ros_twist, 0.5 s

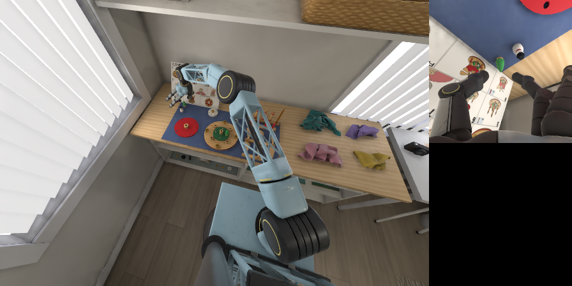R 783 680 111, 18 26 -95, -73 68 5, 49, tips 0 -37 176, 30 124 157, 0 35 178, -30 124 157. Base. Camera 5 222 899, 49 13 -86, 26 -96 0

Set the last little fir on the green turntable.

twist: {linear: {x: 0.013, y: 0.027, z: -0.020}, angular: {x: 0.02, y: -0.01, z: -0.01}}
gripper: {position: 0.049}
thumb: {thumb_x: 0.000, thumb_y: 0.000, thumb_z: 0.000}
index: {index_x: 0.000, index_y: 0.000, index_z: 0.000}
middle: {middle_x: 0.000, middle_y: 0.000, middle_z: 0.000}
ring: {ring_x: 0.000, ring_y: 0.000, ring_z: 0.000}
cmd_vel: {linear: {x: 0.000, y: 0.000}, angular: {z: 0.000}}
